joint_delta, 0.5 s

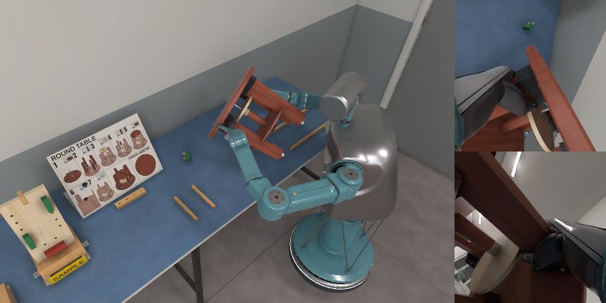R joints 60 47 -32 83 2 64 65, 586 -204 295, 34 94 3, -30 8 95, 12, tips 13 33 124, 20 57 124, 5 62 125. L joints 112 40 -82 99 -66 40 -39, 609 -8 293, 11 -98 14, -29 10 95, 10, tips 13 -37 123, 18 -61 125, 6 -63 127. Torso joints 134. Base. Camera 390 1117 1216, 15 -70 -70, -97 -22 2

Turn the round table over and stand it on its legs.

R578475520460433579405488t509529487i499485493m499490496 L489507539512443422368490t506474488i502518493m499516493 T501 B500500500
